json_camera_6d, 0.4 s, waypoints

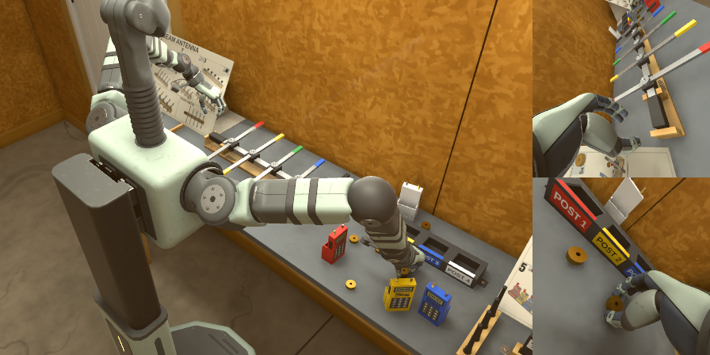R 372 251 1266, 2 76 65, 80 -40 44, 22, tips 13 21 105, 20 56 105, 5 55 105, -8 34 55. L -192 -233 1668, 1 76 65, -98 -13 18, 35, tips 13 -16 104, 20 -63 105, 6 -64 106, -8 -34 56. Base. Camera 1031, -2 -76 -65
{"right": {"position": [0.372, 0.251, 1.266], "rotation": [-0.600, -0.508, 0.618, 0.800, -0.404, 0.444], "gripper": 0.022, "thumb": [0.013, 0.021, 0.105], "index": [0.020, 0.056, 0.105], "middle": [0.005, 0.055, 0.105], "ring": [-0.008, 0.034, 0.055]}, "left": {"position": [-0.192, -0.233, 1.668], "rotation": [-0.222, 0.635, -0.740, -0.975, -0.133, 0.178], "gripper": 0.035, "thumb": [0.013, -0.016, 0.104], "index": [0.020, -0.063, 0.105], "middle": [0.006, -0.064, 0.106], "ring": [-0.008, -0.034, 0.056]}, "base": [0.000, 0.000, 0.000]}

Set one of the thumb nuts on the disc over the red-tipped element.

{"right": {"position": [0.370, 0.242, 1.260], "rotation": [-0.614, -0.501, 0.610, 0.789, -0.412, 0.455], "gripper": 0.004, "thumb": [0.015, 0.042, 0.097], "index": [0.018, 0.046, 0.102], "middle": [0.005, 0.046, 0.101], "ring": [-0.008, 0.034, 0.052]}, "left": {"position": [-0.192, -0.233, 1.668], "rotation": [-0.222, 0.635, -0.740, -0.975, -0.133, 0.178], "gripper": 0.035, "thumb": [0.013, -0.016, 0.104], "index": [0.020, -0.063, 0.106], "middle": [0.006, -0.064, 0.105], "ring": [-0.008, -0.034, 0.055]}, "base": [0.000, 0.000, 0.000]}
